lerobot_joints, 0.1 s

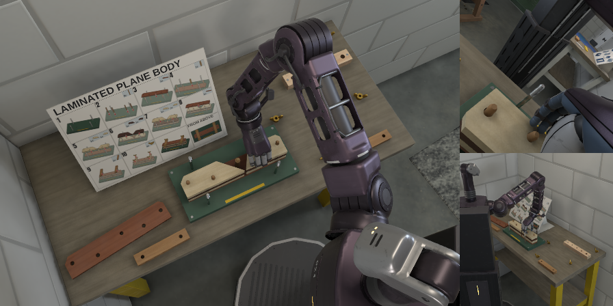R joints -45 131 -18 108 -14 48 24, 265 -339 94, 1 -1 -100, -57 82 -1, 36, tips 13 13 105, 18 62 104, 3 62 104, -11 64 102, -23 66 92. Torso joints 724. Base. Camera 291 82 1177, 5 -35 -94, -99 -16 1
{"j1.pos": -45.4, "j2.pos": 130.9, "j3.pos": -17.8, "j4.pos": 108.3, "j5.pos": -13.6, "j6.pos": 48.1, "j7.pos": 23.6, "grip.pos": 45, "thumb_x.pos": 13.1, "thumb_y.pos": 12.8, "thumb_z.pos": 104.5, "index_x.pos": 17.9, "index_y.pos": 61.7, "index_z.pos": 104.3, "middle_x.pos": 3.2, "middle_y.pos": 61.9, "middle_z.pos": 104.4, "ring_x.pos": -10.7, "ring_y.pos": 63.8, "ring_z.pos": 102.3, "little_x.pos": -23.1, "little_y.pos": 66.2, "little_z.pos": 91.6, "t1.pos": 724.0, "forward.pos": 0.0, "left.pos": 0.0, "turn_left.pos": 0.0}

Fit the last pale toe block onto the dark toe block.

{"j1.pos": -47.8, "j2.pos": 129.9, "j3.pos": -16.5, "j4.pos": 106.9, "j5.pos": -13.7, "j6.pos": 48.1, "j7.pos": 23.0, "grip.pos": 45, "thumb_x.pos": 12.2, "thumb_y.pos": 15.7, "thumb_z.pos": 104.6, "index_x.pos": 16.9, "index_y.pos": 64.1, "index_z.pos": 105.5, "middle_x.pos": 3.3, "middle_y.pos": 64.3, "middle_z.pos": 105.3, "ring_x.pos": -10.8, "ring_y.pos": 63.6, "ring_z.pos": 102.1, "little_x.pos": -23.2, "little_y.pos": 66.0, "little_z.pos": 91.6, "t1.pos": 722.3, "forward.pos": 0.1, "left.pos": 0.2, "turn_left.pos": 0.0}
